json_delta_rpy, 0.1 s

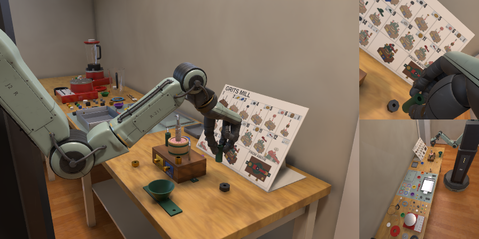R 170 596 946, 1 1 -100, 0 100 1, 12, tips 19 40 148, 32 71 151, 8 70 149, -14 52 68. Base. Camera 815 49 1327, -80 50 -33, 53 85 0

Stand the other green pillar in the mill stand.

{"arm": {"position": {"x": -21.2, "y": -2.5, "z": 7.2}, "grip": 0.00}}
